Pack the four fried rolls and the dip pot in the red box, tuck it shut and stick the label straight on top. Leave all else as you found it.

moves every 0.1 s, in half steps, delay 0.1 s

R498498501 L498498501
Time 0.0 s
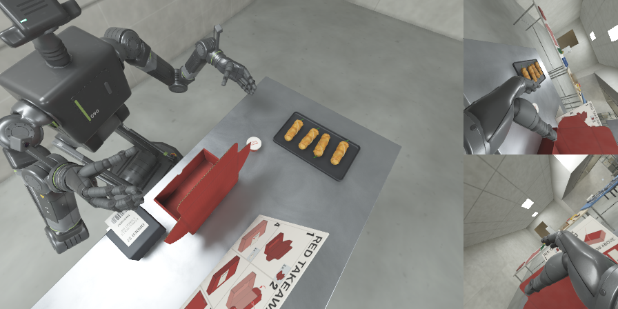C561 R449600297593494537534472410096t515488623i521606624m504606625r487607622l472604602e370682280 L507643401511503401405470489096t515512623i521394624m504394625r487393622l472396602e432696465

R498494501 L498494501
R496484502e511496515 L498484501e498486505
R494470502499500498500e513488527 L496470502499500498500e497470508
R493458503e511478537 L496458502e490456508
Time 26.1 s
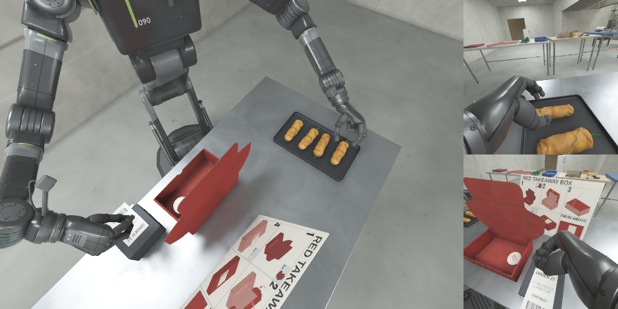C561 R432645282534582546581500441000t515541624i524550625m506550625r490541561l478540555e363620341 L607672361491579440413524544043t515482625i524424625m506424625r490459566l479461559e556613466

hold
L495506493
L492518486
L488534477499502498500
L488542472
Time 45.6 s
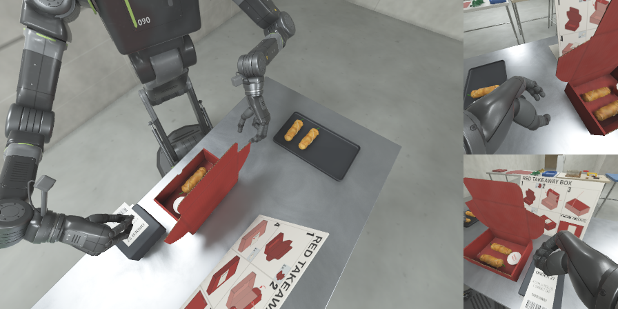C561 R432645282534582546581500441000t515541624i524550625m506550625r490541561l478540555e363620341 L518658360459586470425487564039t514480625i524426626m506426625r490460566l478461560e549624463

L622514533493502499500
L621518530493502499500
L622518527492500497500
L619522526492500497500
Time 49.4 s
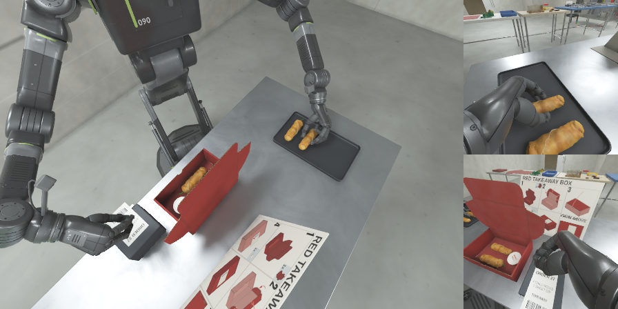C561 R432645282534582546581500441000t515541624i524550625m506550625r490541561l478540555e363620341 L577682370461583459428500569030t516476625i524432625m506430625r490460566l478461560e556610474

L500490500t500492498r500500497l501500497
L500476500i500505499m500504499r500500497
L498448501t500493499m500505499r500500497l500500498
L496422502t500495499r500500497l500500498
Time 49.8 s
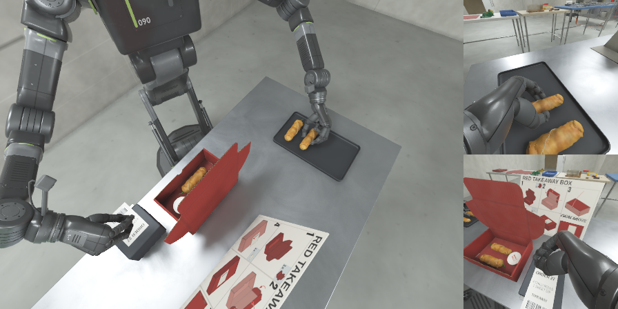C561 R432645282534582546581500441000t515541624i524550625m506550625r490541561l478540555e363620341 L577680370461583460428500569027t515473624i524432625m506430625r490460562l479461556e557608475

L475410497501500497500t500496499i499502500m500503499r500500497l500500498
L439420495504500494500t500495499m500502500l500499498
L404442494506498493500t501494499i500502500r499499498l500499498
L388456492507496491500t501493498i500503499m500503499r499499498l500499498
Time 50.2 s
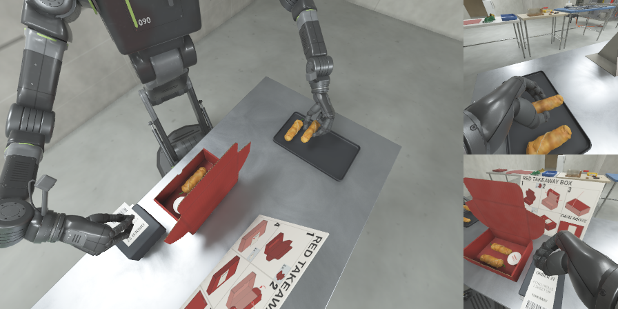C561 R432645282534582546581500441000t515541624i524550625m506550625r490541561l478540555e363620341 L568664369464585461427500569027t515473624i523432625m506431625r490459559l479460553e558602480

L383466490507496491500i500504499l500499498
L382468487505496491500t501492498i499505499m500505498r500499498
L385470485505496491500m500505499l500499499
L384470481506498493500r500499499
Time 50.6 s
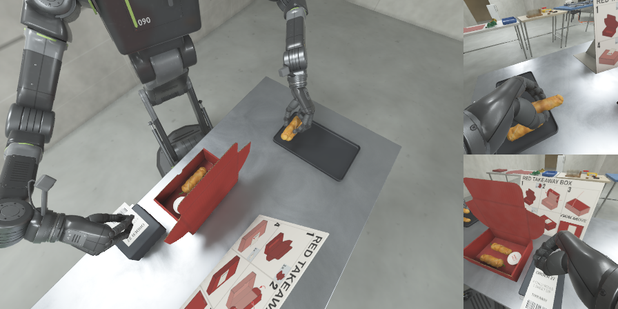C561 R432645282534582546581500441000t515541624i524550625m506550625r490541561l478540555e363620341 L549659367470588463425502567025t515472623i523433625m506431624r490459557l478459552e555610479

L385472479506498493500r500498499e479556444
L386476476506498493500e473562429
L384478472505498491500e465566415
L387480467506498493500e455568402
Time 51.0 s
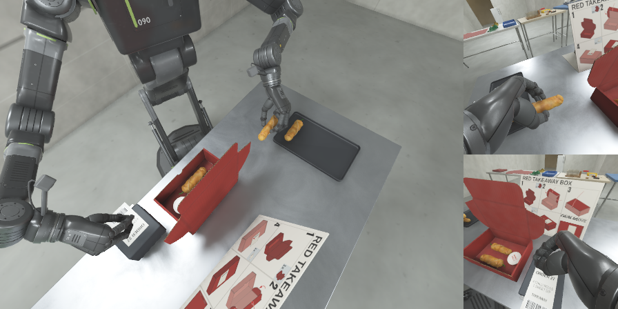C561 R432645282534582546581500441000t515541624i524550625m506550625r490541561l478540555e363620341 L527654363475591466424503565024t516472623i523433625m506432625r490457556l478458551e550621467

L386482461506498493500e446564390
L389488453506498493500e436556384
L393492447506498493500t500496500i500502500m500502500e429546382
L397494441506498493500r500500501e422534381
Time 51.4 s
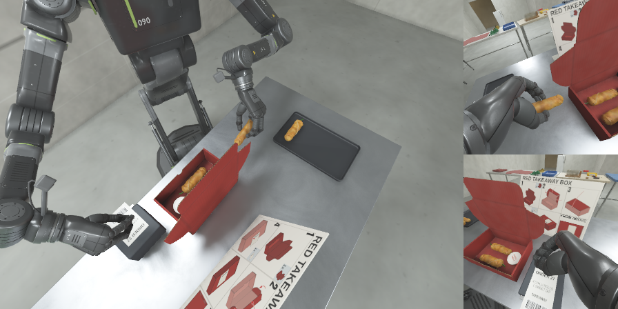C561 R432645282534582546581500441000t515541624i524550625m506550625r490541561l478540555e363620341 L506651355480593469423505564024t516472623i523434625m506432625r490457556l478458551e539632445

L401498435506498493500r500501501e420524386
L407502428504498494500t500494499i500504499m499504499l501501501e420512390
L413508421504498494500e419504399
L422514418502498495500e420494408
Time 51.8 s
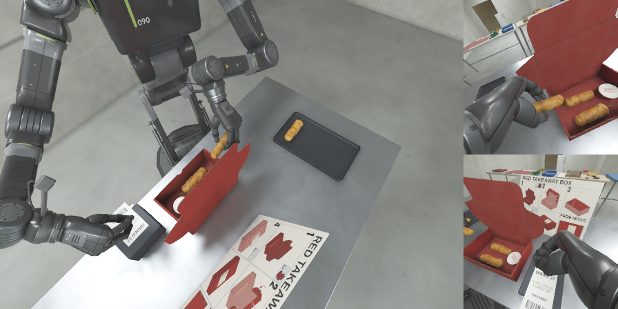C561 R432645282534582546581500441000t515541624i524550625m506550625r490541561l478540555e363620341 L488652342484595472423505563025t515473624i524434625m506432625r490458557l478459552e524636424

L428520415502498495500t501492498e420488418
L432528416503498497500t501491498i499504499m500504498l500499499e422486426
L445544430503498497500t501490498i499505499m500505498r499499499e433490448
L467568457e454502478
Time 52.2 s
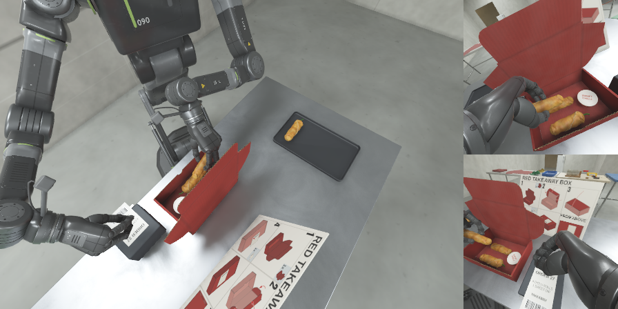C561 R432645282534582546581500441000t515541624i524550625m506550625r490541561l478540555e363620341 L473658323488596475422506562024t515472624i523434625m506433625r490457557l478458551e509633410

L487580484e476512506
L498578501e487518516
L500562504e491514515
L500546504
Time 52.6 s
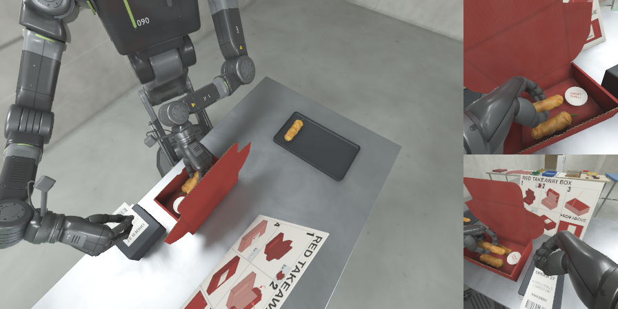C561 R432645282534582546581500441000t515541624i524550625m506550625r490541561l478540555e363620341 L471671321488596475422507562023t515472624i523434625m506433625r489457556l478458551e506636412

L499528503t500494499i500503499m500503499
hold
L502502504r500500501l500501501
hold
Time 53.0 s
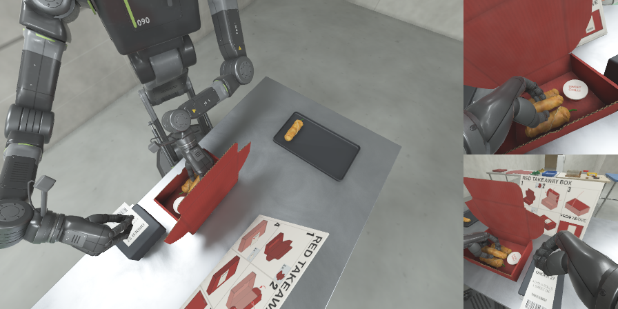C561 R432645282534582546581500441000t515541624i524550625m506550625r490541561l478540555e363620341 L470676321488596475422507562024t515473625i524434625m506433625r489457556l478458551e505636412

hold
hold
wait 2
L503498503
hold
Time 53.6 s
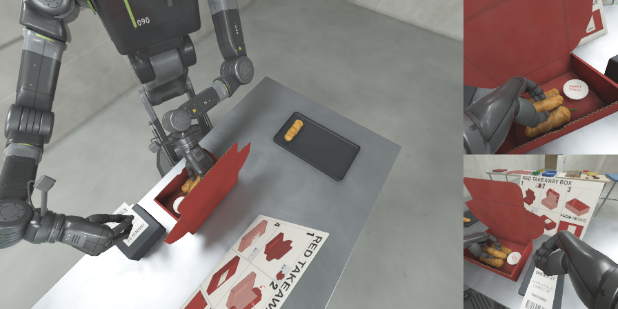C561 R432645282534582546581500441000t515541624i524550625m506550625r490541561l478540555e363620341 L471676321488596475422507562024t515473625i524434625m506433625r490457557l478459552e505636413

hold
hold
Lt501495499m500502500
Lt500498500i500501500m500501500
Lt500501500i500499500m500499500
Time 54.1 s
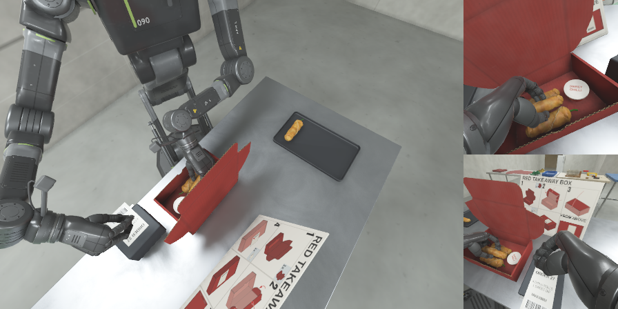C561 R432645282534582546581500441000t515541624i524550625m506550625r490541561l478540555e363620341 L471676321488596475422507562024t515473625i524434625m506433625r490457557l478459552e505636413

Lt500501500i500498500
Lt500502500i500498500m500498500
Lt500502500i500497500m500497500
Lt500506500i500494500m500494500r500502502l500500502
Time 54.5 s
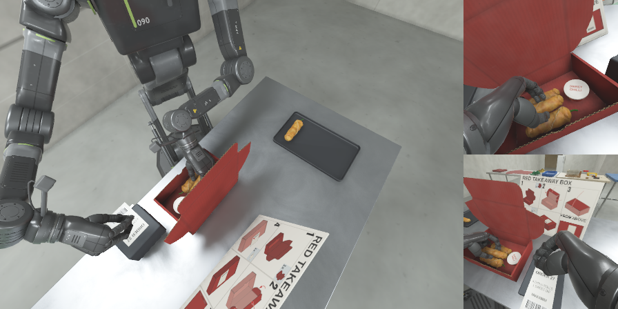C561 R432645282534582546581500441000t515541624i524550625m506550625r490541561l478540555e363620341 L471676321488596475422507562029t515475625i524432625m506430625r490457557l478459552e505636413

Lm500496500r500502504
Lr500500504l501502505
Lr500500504
Lr500500503l500500503
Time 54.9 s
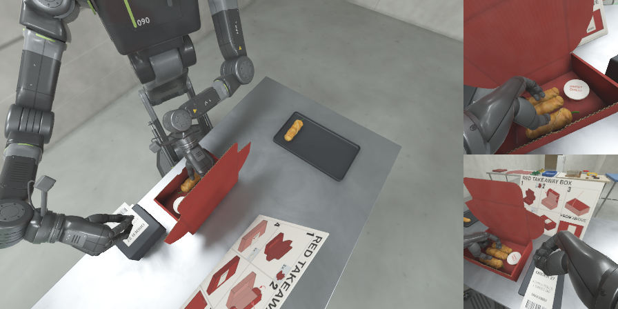C561 R432645282534582546581500441000t515541624i524550625m506550625r490541561l478540555e363620341 L471676321488596475422507562038t515480625i524427625m506426625r490458562l478461557e505636413

L499496503l501500502
L499494503r500500502
L499480503l501500501
L501462502l500500501
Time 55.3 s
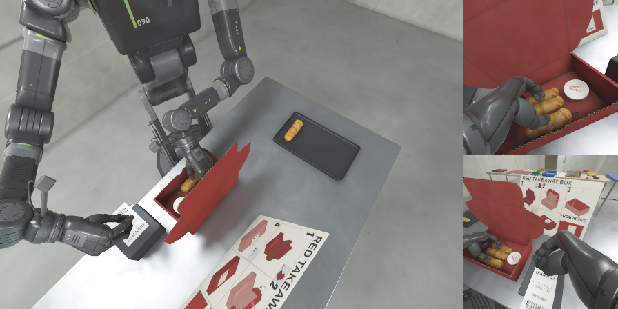C561 R432645282534582546581500441000t515541624i524550625m506550625r490541561l478540555e363620341 L471676321488596475422507562039t515480625i524427625m506426625r490459564l479461558e505636412

L503434503r500501501
L508414508e517482484
L527422534496500502500e540492507
L551448565495500504500e561506542
